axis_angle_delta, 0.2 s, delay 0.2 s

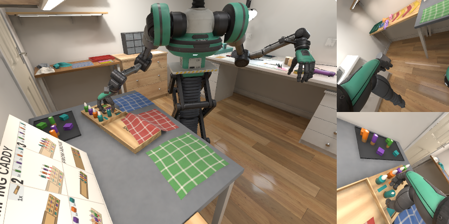R 126 -533 63, -2 3 -100, -35 -94 -2, 39, tips 15 20 124, 24 74 125, 6 74 125, -10 40 66, -22 39 59. L 240 502 221, 0 0 -100, -94 34 0, 96, tips 15 12 123, 21 -106 124, 4 -106 125, -13 -107 122, -28 -104 102. Base. Camera 940 -320 512, -84 14 -52, 18 98 -2

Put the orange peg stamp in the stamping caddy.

right position: 0.9 -1.3 4.0; rotation: -0.03 -0.03 1.00 1.0; gripper: 3.9; thumb: 0.0 -0.1 0.0; index: 0.0 0.0 0.0; middle: 0.0 0.0 0.0; ring: 0.0 0.0 0.0; little: 0.0 0.0 0.0
left position: 0.0 0.0 0.0
base: 0.0 0.0 0.0
